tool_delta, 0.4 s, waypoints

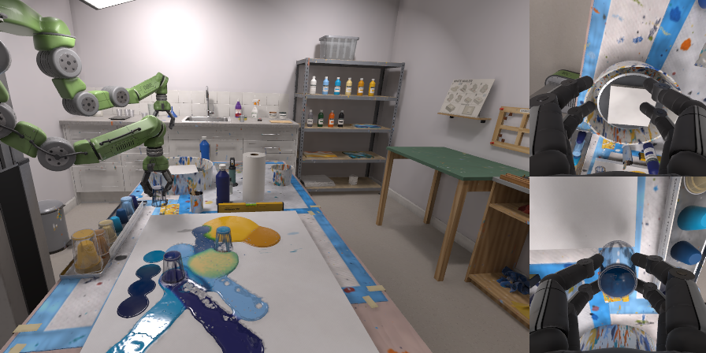R -407 422 1065, 1 100 0, -99 1 -14, 32, tips 18 -24 146, 18 24 146, -18 24 146, -18 -25 146. L -580 259 1680, 0 100 0, 92 0 40, 61, tips 18 39 147, 18 -38 147, -18 -38 147, -18 39 147. Base. Camera 559, 1 31 95, 100 -3 0

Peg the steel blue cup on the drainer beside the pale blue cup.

R486516500500500500486t500506498i500491497m500492498r500507498 L500500500500500500501t500500500i500499500m500500500r500500500 B500500500
